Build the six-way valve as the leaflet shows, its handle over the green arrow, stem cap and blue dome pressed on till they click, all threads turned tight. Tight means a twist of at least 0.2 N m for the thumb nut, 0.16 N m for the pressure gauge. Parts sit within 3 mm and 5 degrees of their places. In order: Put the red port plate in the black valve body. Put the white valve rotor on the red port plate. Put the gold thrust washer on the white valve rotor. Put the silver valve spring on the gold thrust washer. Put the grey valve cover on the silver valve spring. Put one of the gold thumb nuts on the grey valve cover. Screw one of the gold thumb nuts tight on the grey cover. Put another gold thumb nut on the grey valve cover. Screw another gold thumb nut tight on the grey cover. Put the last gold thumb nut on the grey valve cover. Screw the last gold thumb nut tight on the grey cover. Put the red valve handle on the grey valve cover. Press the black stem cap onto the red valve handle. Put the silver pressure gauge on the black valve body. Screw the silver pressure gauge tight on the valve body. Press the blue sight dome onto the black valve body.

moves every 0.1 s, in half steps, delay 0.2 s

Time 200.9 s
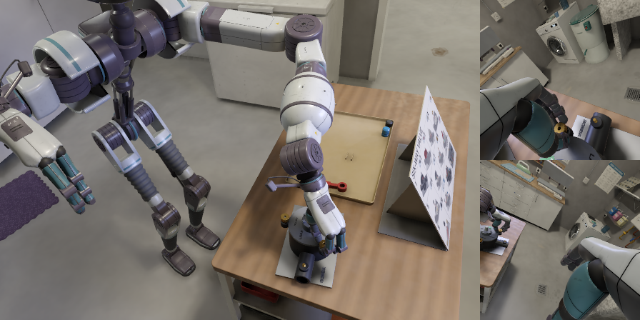C544 R399627370500600500578500437119t521486652i530630654m506630655e277627393 L531720388501600501452499588017t523461653i534425654m509424655e532642522

L501498498498560504500
L501498498498560504500
L501498498498560504500
L499498497499562502500
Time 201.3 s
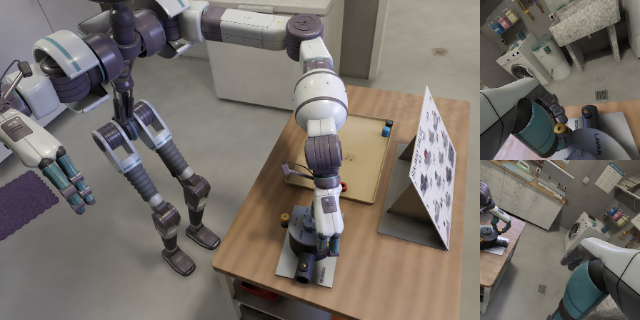C544 R399627370500600500578500437119t521486652i530630654m506630655e277626393 L531720388501600501495499600017t522461653i534425654m509424655e533643525

L499496497500566500500e477568470
L499496497500572500500e463582454
L501498498499576502500e452570432
L501496498502582501500
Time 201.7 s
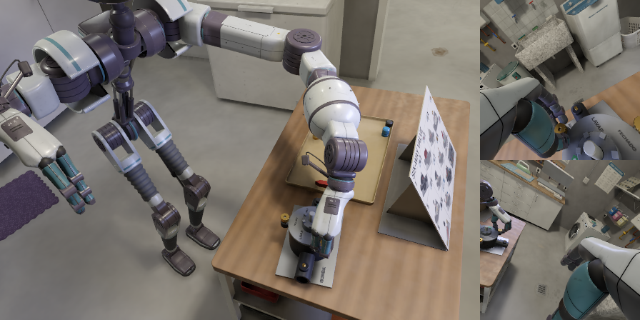C544 R399627370500600500578500437119t521486652i530630654m506630655e277626393 L531720388501600500539500592017t522462653i534426654m509425654e531653522

L499498497503588499500
L497496496503564499500
L497496496502528501500
L498496499503506499500
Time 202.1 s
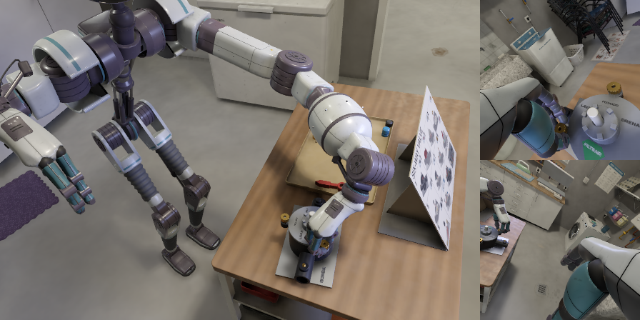C544 R399626370500600500578500437119t521486652i530630654m506630655e277626393 L531720388500600499583501555017t523462653i534426654m509425654e520661506

L500496500
Lt499489497i499503499m499504498
L499496497501498498500t499496499i500501500m500502499
L499496497501496498500t500501500i500499500m501500500
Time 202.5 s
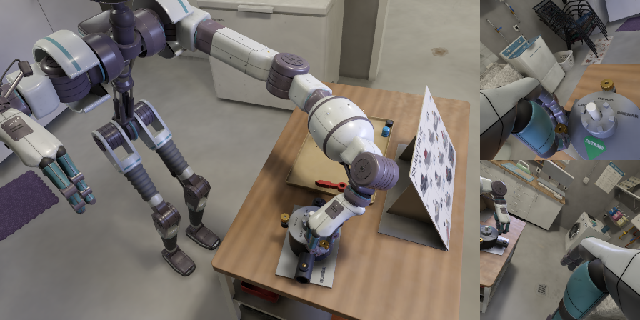C544 R399626371500600500578500437119t521486652i530630654m506630655e277626393 L531720388500600500587501550017t523462653i534426654m509425654e517660500

L500498500500488500500m500499500
L500498500500480500500m500499500
L500500500500456500500t500500499i500499500m500498500e537502558
L500500500500432500500t500502500i500497500m500497500
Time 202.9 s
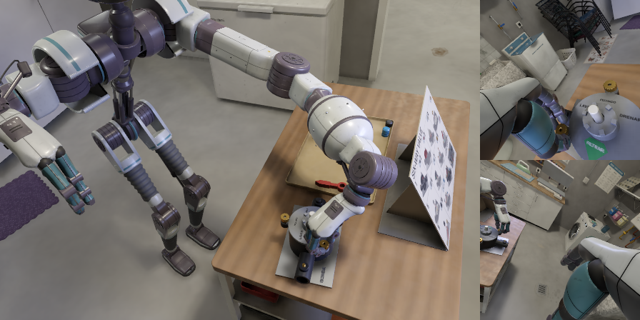C544 R399627370500600500578500437119t521486652i530630654m506630655e277626393 L531720388500600500585500553020t523465654i534425654m510425654e518660502

L500500504499418502500t500504500i500494500m500494500e556496597
L498500504499422502500i500494500m500494500
L499498502497428501500t499502500
L498500499497430501500t499499500
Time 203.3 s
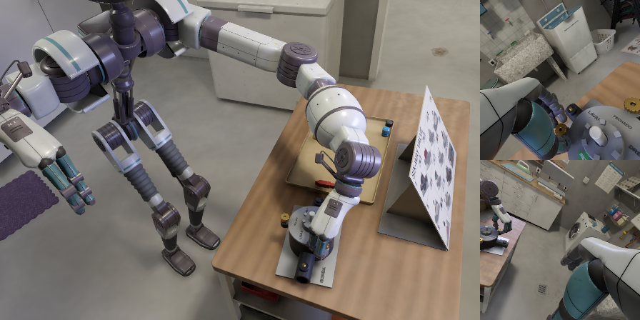C544 R399627370500600500578500437119t521486652i530630654m506630655e277626393 L532720388500600501556499583025t522467653i534422654m509421654e526660516

L500502500498432499500e523458537
L500500500498434499500
L499498502498436499500
L499502502498434499500
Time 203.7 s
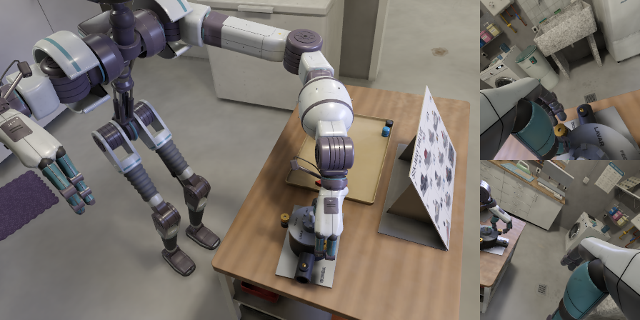C544 R399627370500600500578500437119t521486652i530630654m506630655e277627393 L531720388500600501509499600031t521468653i534418654m510417654e532655526

L500500500498428499500e498486487
L500502500501424498500
L498502499501418498500
L498502499501406498500e474506441
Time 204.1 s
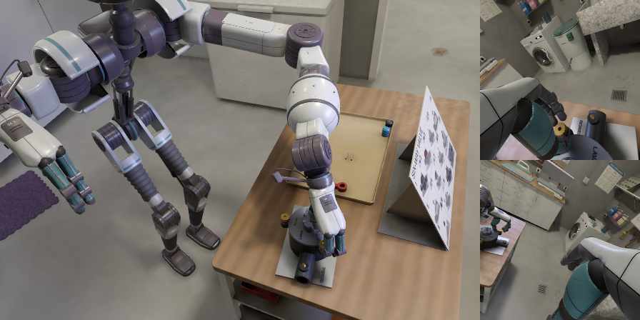C544 R399626370500600500578500437119t521486652i530630654m506630655e277627393 L531720388499600500456500590030t521468653i534417654m510417654e533650526

L501500498502396496500
L502498496504390497500e449506403
L499502497504386497500
L499498497504384497500e427514390
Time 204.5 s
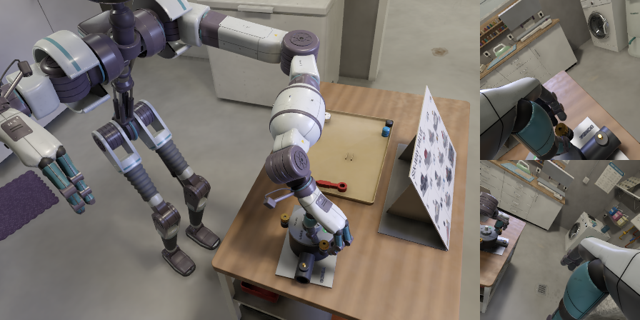C544 R399626370500600500578500437119t521486652i530630654m506630655e277626393 L532720388499600499414499551030t521468653i534417654m510417654e528651516

L498502499504386497500
L500500500505386498500
L497502501505398498500e408510400
L497500501505426498500e429486424
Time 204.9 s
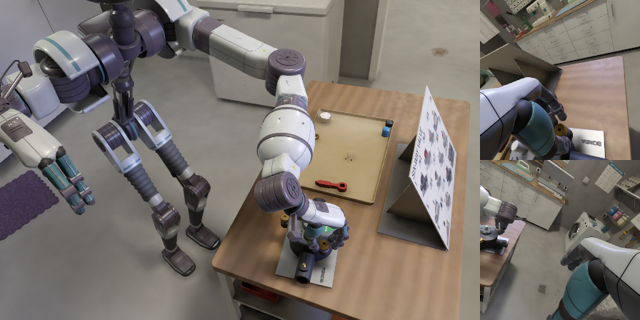C544 R399627370500600500578500437119t521486652i530630654m506630655e277627393 L532720387498600498404498474030t521468653i534417654m510417654e515655496

L499500502504456497500
L501498503504480497500e477488475
hold
L500498500
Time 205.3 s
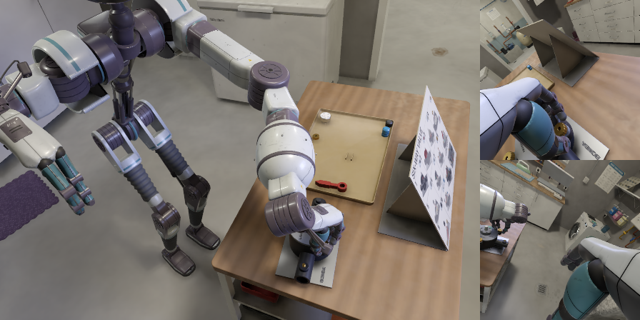C544 R399627370500600500578500437119t521486652i530630654m506630655e277626393 L531720387499600499432499427030t521468653i534417654m510417654e502655481

hold
Lt500496500i500501501m500503500
L500500500500502500500t500494500i500504501m500505500e504492502
L500500500500506500500t500494500e507486504
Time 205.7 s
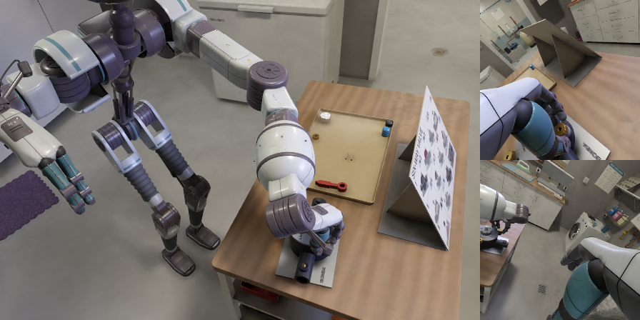C544 R399627370500600500578500437119t521486652i530630654m506630655e277626393 L531720388500600500433500425030t521468653i534417654m510417654e501654480

L500500500500506500500t500495500i500507500m500505500e509484505
L500500500500510500500t500500499i500507499m500505500e511488508
L500500500500518500500i500507500m499500500e518492516
L502500501500536500500t500496499i499502499m499501499
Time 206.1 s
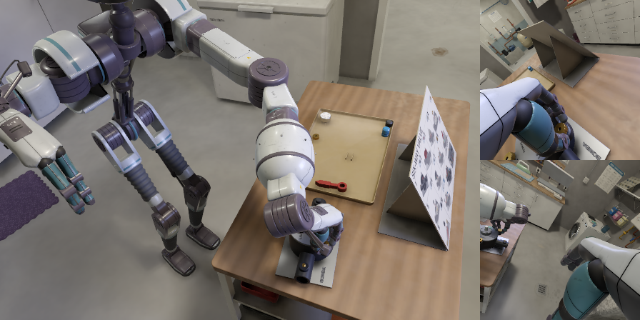C544 R399627370500600500578500437119t521486652i530630654m506630655e277626393 L531720388500600500431500428020t521463654i534423655m510422655e502652480

L500502500499566502500t500490498i499503499m499503498
L499500502499592502500t501486497i499504498m500506498e577476581
L500500504499602502500t501485497i499506498m500506498
L501500503499604502500t500486497i499507498m500506498
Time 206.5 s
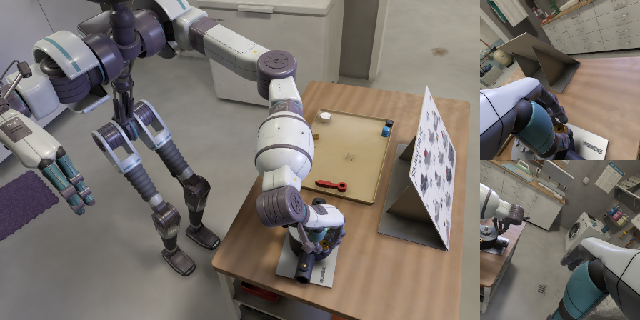C544 R399627370500600500578500437119t521486652i530630654m506630655e277626393 L531720387500600500410500455017t522461653i534425655m509423654e509650487

L501500503499604502500
L502500501499604502500t499487496
L502500501496604503500e554492596
L502500501496602503500
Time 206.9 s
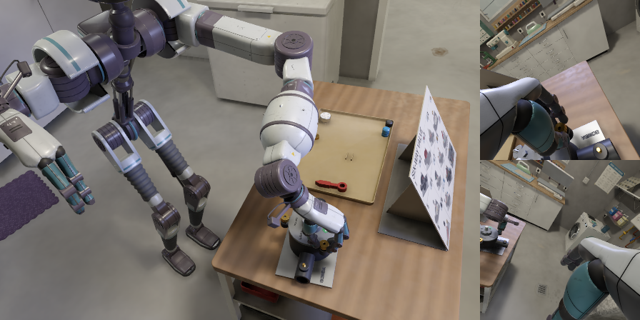C544 R399627370500600500578500437119t521486652i530630654m506630655e277626393 L531720388501600501404500527016t523460653i534425655m509423654e523646505

L502500501496594503500
L502500501498586504500e524498553
L503498499498576504500
L503498499496568503500
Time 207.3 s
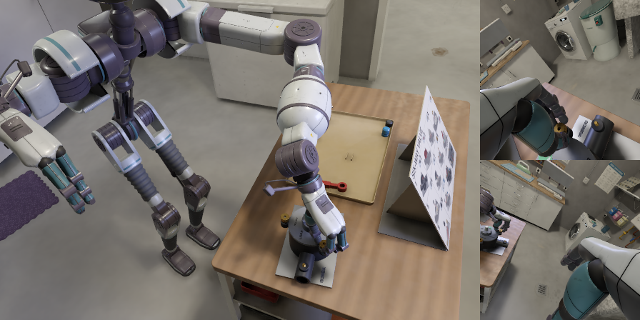C544 R399626371500600500578500437119t521486652i530630654m506630655e277626393 L531720388501600501443500582016t522460653i534425655m509423654e531645521

L503498499496564503500
L503498499498564504500e498516504
L502498496499562502500
L502498496499562502500
